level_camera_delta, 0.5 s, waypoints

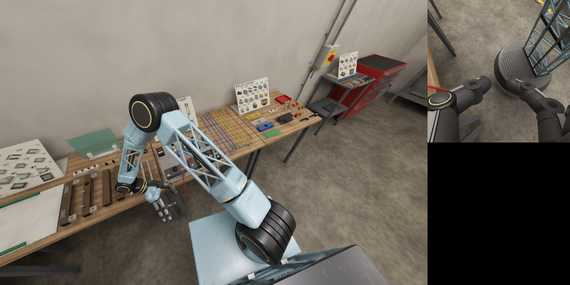R -234 864 324, 72 69 -2, -1 -1 -100, 22, tips 0 -24 175, 30 125 157, 0 22 178, -30 123 158. Base. Head -17 49. Camera 1835, 0 75 66, 100 0 0

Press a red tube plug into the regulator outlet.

R496662524500427503501t500499500i500500500m500501500r500502498 B500500500 E501500
